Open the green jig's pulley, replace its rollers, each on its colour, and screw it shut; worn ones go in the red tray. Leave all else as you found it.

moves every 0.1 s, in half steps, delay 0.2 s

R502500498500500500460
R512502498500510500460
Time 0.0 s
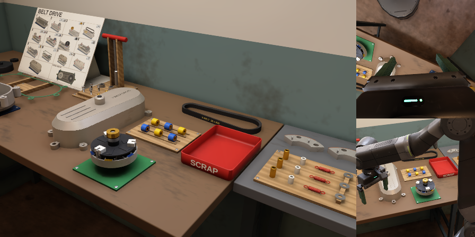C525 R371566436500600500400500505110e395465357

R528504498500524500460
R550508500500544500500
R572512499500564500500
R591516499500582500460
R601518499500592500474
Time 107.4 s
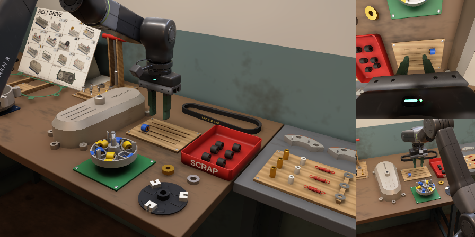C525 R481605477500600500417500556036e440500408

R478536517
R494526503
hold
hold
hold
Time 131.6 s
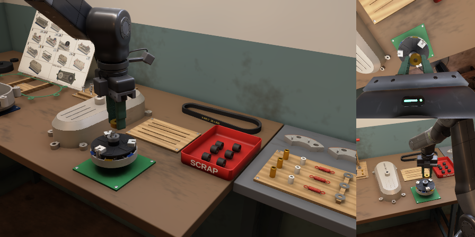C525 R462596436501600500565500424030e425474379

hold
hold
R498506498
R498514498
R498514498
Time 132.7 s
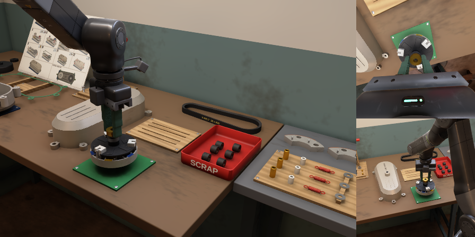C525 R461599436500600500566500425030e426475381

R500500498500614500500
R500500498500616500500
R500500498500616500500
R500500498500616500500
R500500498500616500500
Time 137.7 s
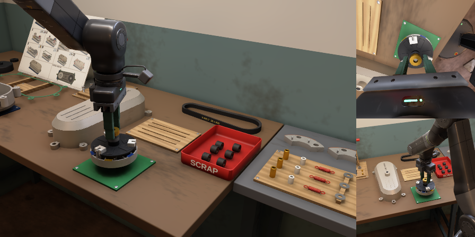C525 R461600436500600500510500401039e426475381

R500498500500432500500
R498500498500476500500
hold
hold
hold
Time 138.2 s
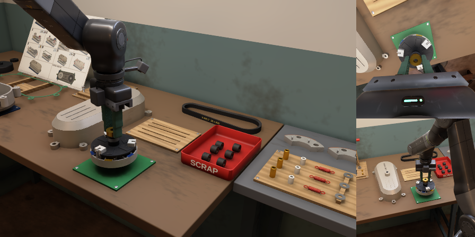C525 R461600436500600500566500425031e426475381

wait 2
R498500498500548500500
R498500498500596500500
R498500498500616500500
R498500498500618500500
R498500498500618500500
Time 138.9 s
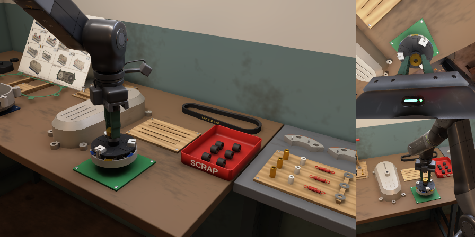C525 R461600436500600500527500404031e426475381

R498500498500618500500
R498500498500618500500
R498500500500616500500
R498500500500616500500
R498500500500616500500
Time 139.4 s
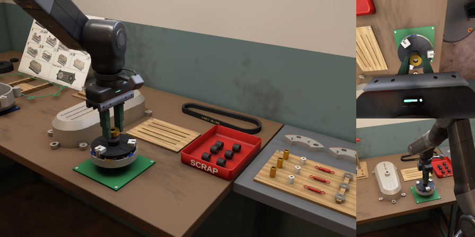C525 R461600436500600500426500432031e426475381

R498500500500616500500
R498500500500616500500
R500500500500616500500
R500500500500616500500
R500500500500616500500
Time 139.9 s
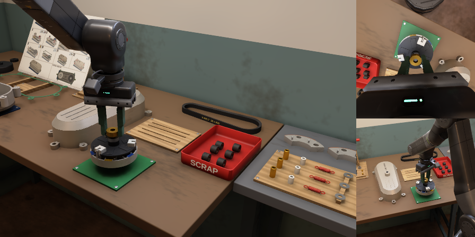C525 R461600436500600500406500534031e426475381

R500500500500616500500
R500500500500616500500
R500500500500616500500
R500500500500616500500
R500500500500616500500
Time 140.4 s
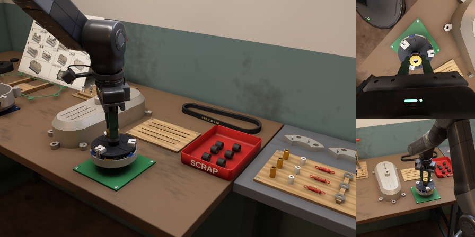C525 R461600436500600500487500599031e426475381

R500500498500616500500
R500500498500616500500
R500500498500616500500
R500500498500608500510
R500500498500568500508
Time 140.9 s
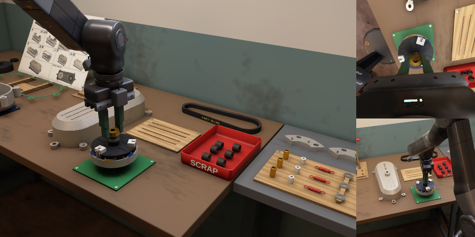C525 R461600436500600500582500558031e426475381

R500498498500524500500
R500498498500504500500
hold
hold
R500500498500492500500
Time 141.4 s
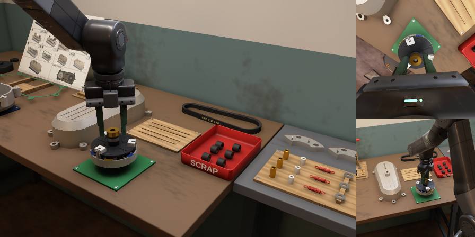C525 R461600436500600500598500520039e426475381

R500500498500452500500
R498498498500408500500
R498498498500388500500
R498498496500384500500
R500498498500384500500
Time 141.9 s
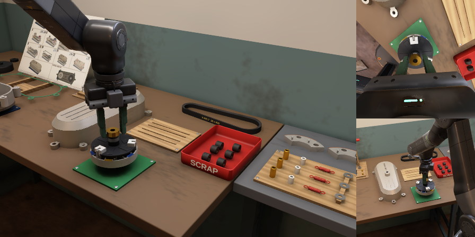C525 R461600436500600500579500562039e426475381

R500498498500384500500
R500500498500384500500
R498500498500384500500
R498498498500384500500
R500498498500384500500
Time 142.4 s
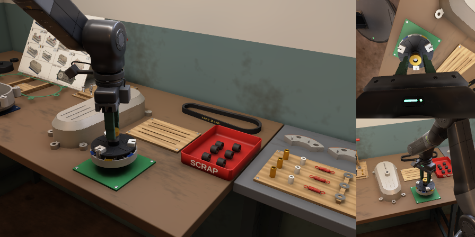C525 R461600436500600500482500598039e426475381

R500498498500384500500
R500498498500384500500
R498498498500384500500
R498498498500384500500
R500500498500384500500
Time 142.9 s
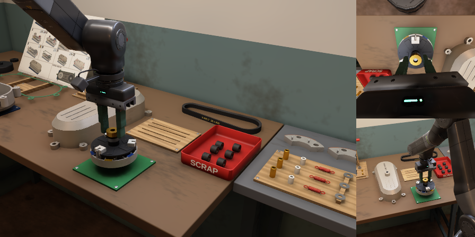C525 R461600436500600500402500518039e426475381

R500500498500384500500
R500498498500384500500
R498498498500384500500
R498498498500384500500
R500498498500384500500
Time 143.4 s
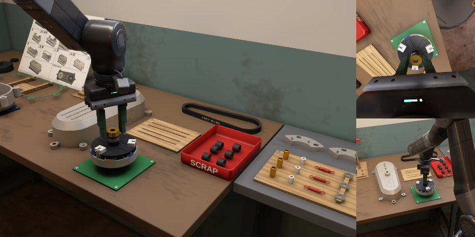C525 R461600436500600500430500428039e426475381

R500498498500384500500
R500500498500386500500
R498500498500384500500
R498498498502392500461
R499498496502432500500
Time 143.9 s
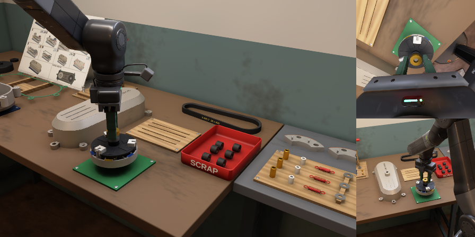C525 R461600436500600500531500405039e426475382

R499498496500476500500
hold
hold
hold
hold
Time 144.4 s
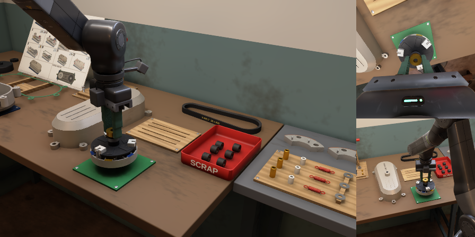C525 R461600436500600500567500425030e426475381

hold
R500498498500548500500
R500498498500598500500
R500498498500614500500
R500498498500616500500
R500498498500616500500
R500498498500616500500
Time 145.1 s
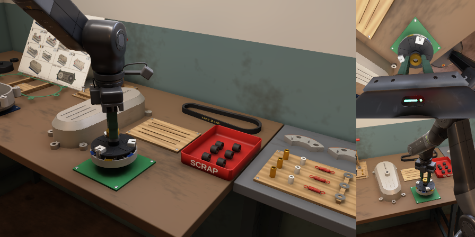C525 R461600436500600500505500400030e426475381

R500498498500616500500
R500498498500616500500
R500498498500616500500
R500498498500616500500
R500498498500616500500
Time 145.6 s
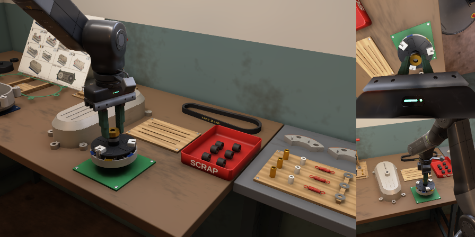C525 R461600436500600500414500450030e426475381

R500498498500616500500
R500498498500616500500
R500498498500616500500
R500498498500616500500
R500498498500616500500
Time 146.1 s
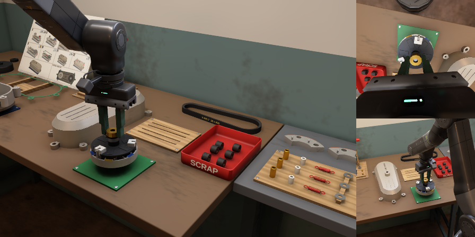C525 R461600436500600500415500553030e426475381

R500498498500616500500
R500498498500616500500
R500498498500616500500
R500498498500616500500
R500498498500616500500
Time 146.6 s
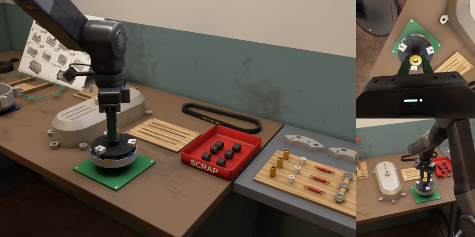C525 R461600436500600500508500600030e426475381

R500498498500616500500
R500498498500616500500
R500498498500608500510
R500498498500568500508
R500498498500524500500
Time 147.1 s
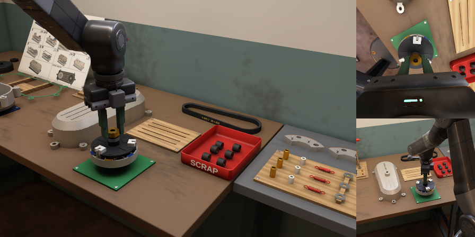C525 R461600436500600500595500531030e426475381

R500498498500504500500
hold
hold
R498500498500492500500
R498500498500452500500
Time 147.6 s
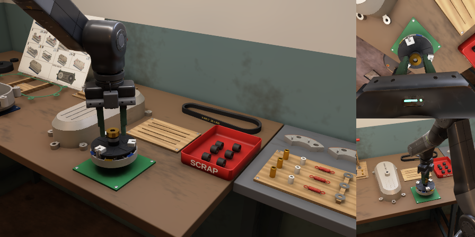C525 R461600436500600500598500520038e426475381

R498498498500408500500
R500498498500388500500
R500498498500384500500
R500498498500384500500
R498498498500384500500
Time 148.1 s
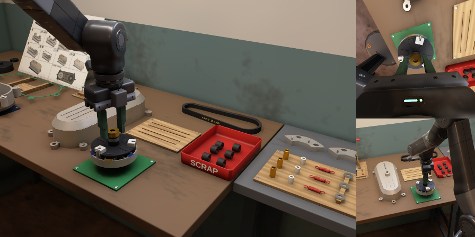C525 R461600436500600500545500589038e426475381

R498498498500384500500
R500500498500384500500
R500500498500384500500
R500498498500384500500
R498498498500384500500
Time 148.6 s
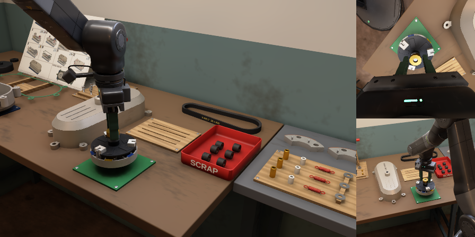C525 R461600436500600500451500587038e426475381

R498498498500384500500
R498498498500384500500
R500498498500384500500
R500498498500384500500
R500500498500384500500
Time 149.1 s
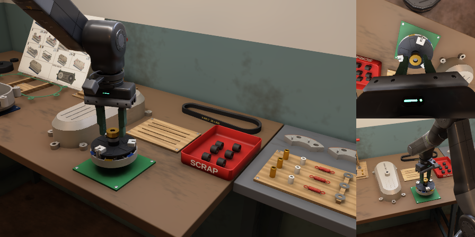C525 R461600436500600500400500497038e426475381

R500500498500384500500
R500498498500384500500
R498498498500386500500
R498498498500386500500
R498498498500384500500
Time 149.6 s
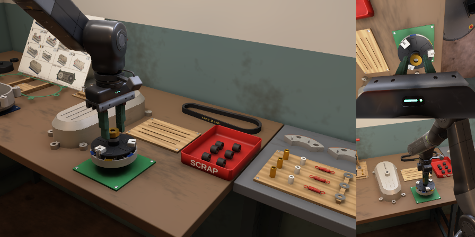C525 R461600436500600500457500410038e426475382

R500498498502384500500
R500500498502384500500
R499500496500392500461
R498498498500432500500
R498498498500476500500
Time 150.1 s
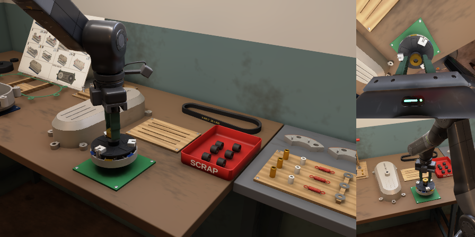C525 R461600436500600500563500422038e426475381

R500498498
hold
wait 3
R500498498500548500500
R500498498500596500500
R500498498500614500500
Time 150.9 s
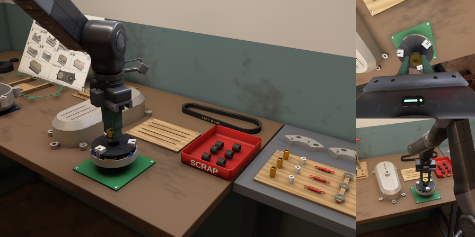C525 R461600436500600500563500422030e426475381

R500498498500616500500
R500498498500616500500
R500498498500616500500
R500498498500616500500
R500498498500616500500
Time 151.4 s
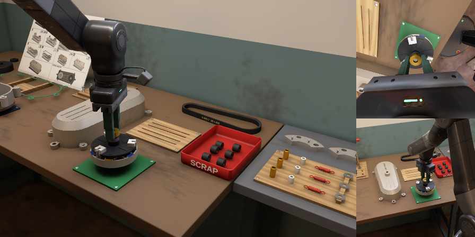C525 R461600436500600500452500412030e426475381

R500498498500616500500
R500498498500616500500
R500498498500616500500
R500498498500616500500
R500498498500616500500
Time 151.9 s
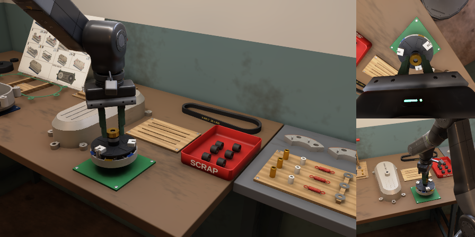C525 R461600436500600500400500491030e426475381

R500498498500616500500
R500498498500616500500
R500498498500616500500
R500498498500616500500
R500498498500616500500
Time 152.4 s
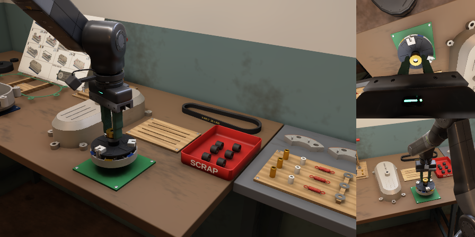C525 R461600436500600501446500584030e426475381

R500498498500616500500
R500498498500616500500
R500498498500616500500
R500498498500616500500
R500498498500616500500
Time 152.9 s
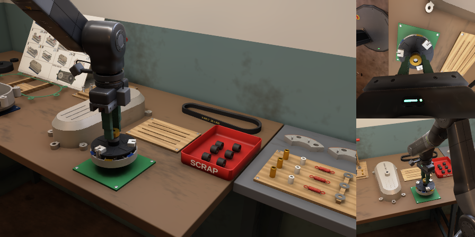C525 R461601436500600500549500587030e426475381

R500498498500608500510
R500498498500568500508
R500498498500526500500
hold
hold
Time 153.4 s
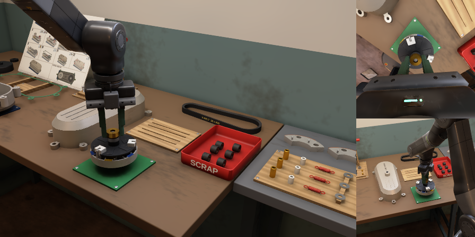C525 R461601436500600500598500521030e426475382

hold
R498500498500490500500
R498500498500450500500
R498498498500408500500
R500498498500388500500
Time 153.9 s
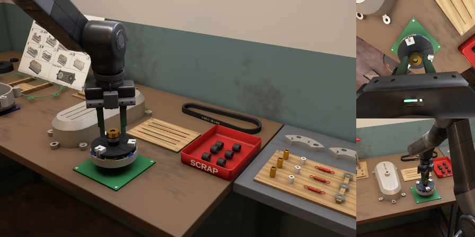C525 R461601436500600500596500527038e426475382

R500498498500384500500
R500498498500384500500
R498498498500384500500
R498500498500384500500
R500500498500384500500
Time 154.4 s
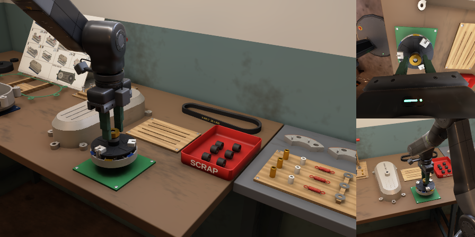C525 R461601436501600500525500597038e426475381

R500498498500386500500
R500498498500386500500
R498498498500384500500
R498498498498384500500
R500498498500384500500
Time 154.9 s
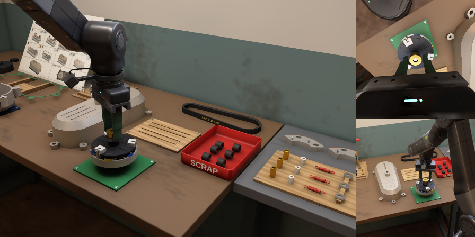C525 R461601436500600501426500567038e426475381

R500500498500384500500
R499498496500384500500
R498498498500384500500
R498498498500384500500
R500500498500384500500
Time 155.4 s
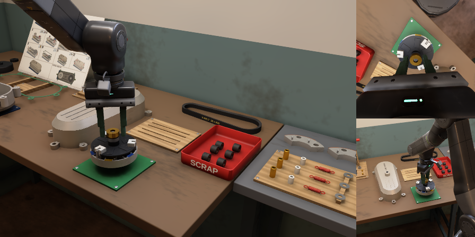C525 R461601436500600500406500465038e426475382

R500498498500384500500
R500498498500384500500
R498498498502384500500
R498500498502384500500
R500498498500384500500
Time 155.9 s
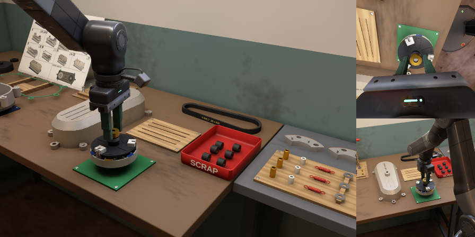C525 R461601436500600500488500401038e426475382

R500498498500392500461
R500498498500434500500
R498498498500476500500
hold
R500500498
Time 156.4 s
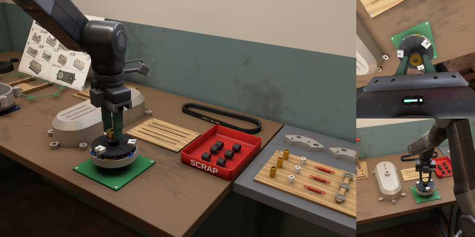C525 R461600436500600500566500425038e426475382

hold
hold
hold
R498500498500542500500
R498500498500584500500
R498500498500598500500
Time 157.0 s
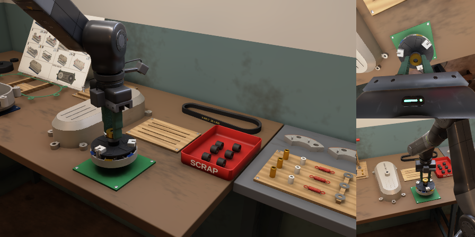C525 R461600436500600500557500418031e426475382

R498500498500598500500
R498500498500600500500
R498500498500600500500
R498500498500600498500
R498500498500600498500
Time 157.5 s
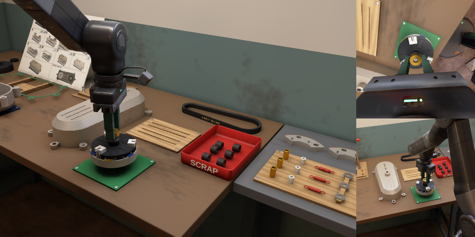C525 R461601436500600500468500405031e426475382

R498500500500598500500
R498500500500598500500
R498500500500600500500
R500500500502600500500
R500500500502600500500
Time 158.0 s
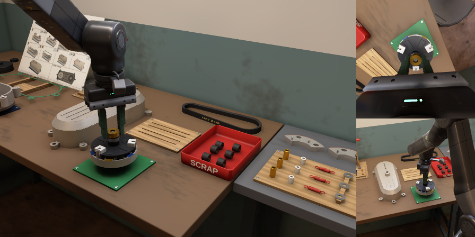C525 R461601436500600500405500469031e426475382

R500500500500600500500
R500500500500598500500
R500500500500598500500
R500500500500600500500
R500500500500600498500
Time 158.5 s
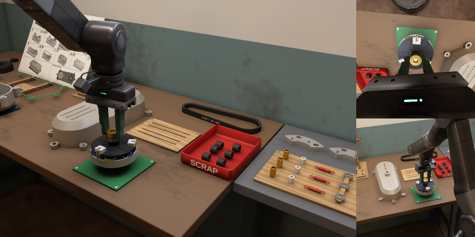C525 R461601436500600500419500558031e426475382

R500500500500600498500
R500500500500594498500
R500500500500570500500
R500500498500546500500
R500500498500536498500
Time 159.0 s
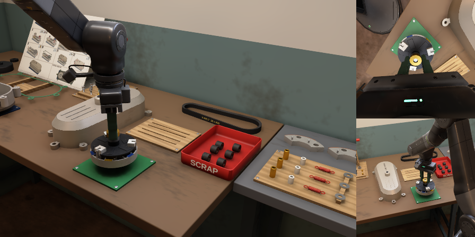C525 R461601436500600500494500600031e426475382

R500500498500534498500
R500500498500532500500
R500500498500536500500
R500500498500560500500
R500500498500582500500
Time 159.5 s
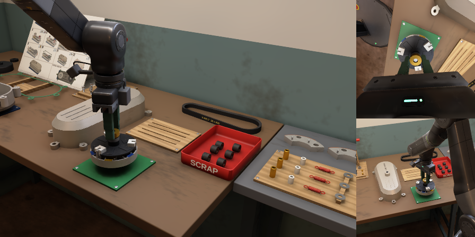C525 R461601436500600500523500597031e426475382

R500498498500480500500
hold
hold
hold
hold
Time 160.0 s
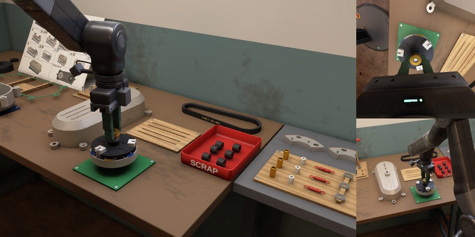C525 R461601436500600500527500596030e426475382

R498498498500532500500
R498498498500562500500
R498498498500574500500
R500498498500574500500
R500498498500548500500
hold
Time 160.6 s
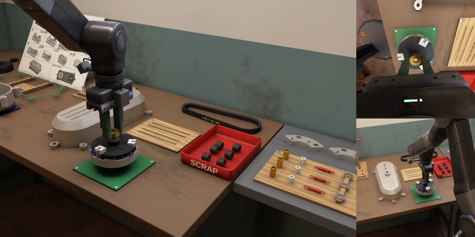C525 R461601436500600500564500577031e426475382

hold
hold
R500498498500502500515
hold
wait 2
R498498498500502500500
